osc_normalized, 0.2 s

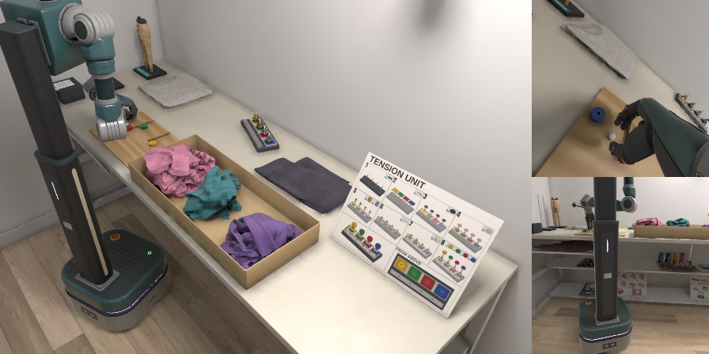R 306 57 843, 0 0 -100, 94 -34 0, 28, tips 15 25 125, 23 68 126, 6 69 125, -10 40 66, -21 39 59. Base. Camera -909 -1329 1827, 70 39 -60, 49 -87 0

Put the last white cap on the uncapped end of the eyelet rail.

[0.000, 0.000, -0.003, 0.000, 0.000, 0.000, 0.41, 0.000, 0.000, 0.000, 0.000, 0.000, 0.000, 0.000, 0.000, 0.000, 0.000, 0.000, 0.000, 0.000, 0.000, 0.000, 0.000, 0.000, 0.000]
